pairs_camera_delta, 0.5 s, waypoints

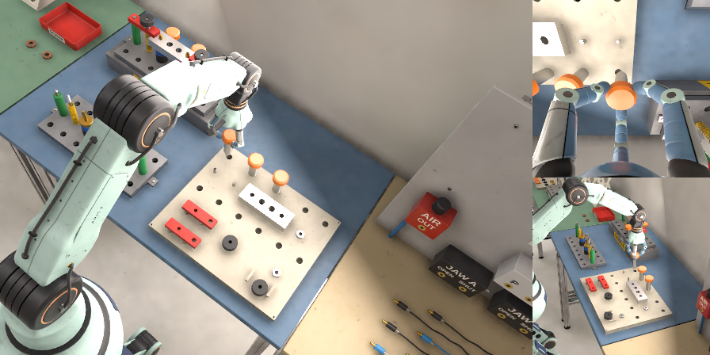R -99 -113 1266, -16 49 86, -42 -82 39, 37, tips 0 -26 146, 23 14 146, -23 13 146. Base. Camera 1149, 16 -49 -86

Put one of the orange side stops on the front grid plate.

position x=-188 y=-59 z=-18 rotation rx=-0.3 ry=+2.0 rz=+3.3 grip=-15 thumb thumb_x=+0 thumb_y=+21 thumb_z=-10 index index_x=-27 index_y=-16 index_z=-16 middle middle_x=+25 middle_y=-15 middle_z=-14 | base forward=+0 left=+0 turn_left=+0.0
